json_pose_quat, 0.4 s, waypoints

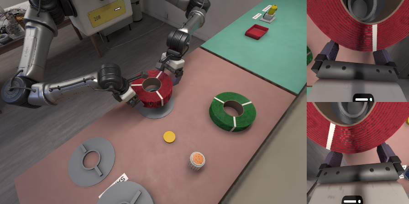R 485 -184 122, 4 30 -95, 99 -12 0, 94. L 503 15 122, -2 -30 -95, -100 4 1, 94. Base. Camera 850 -339 632, -46 33 -82, 67 74 -8
{"right": {"position": [0.485, -0.184, 0.122], "rotation": [0.101, -0.741, -0.655, -0.113], "gripper": 0.094}, "left": {"position": [0.503, 0.015, 0.122], "rotation": [0.112, 0.686, -0.712, 0.102], "gripper": 0.094}, "base": [0.000, 0.000, 0.000]}

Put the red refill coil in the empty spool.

{"right": {"position": [0.489, -0.171, 0.099], "rotation": [0.112, -0.734, -0.658, -0.125]}, "left": {"position": [0.505, 0.010, 0.098], "rotation": [0.122, 0.683, -0.712, 0.114]}, "base": [-0.001, 0.000, 0.000]}
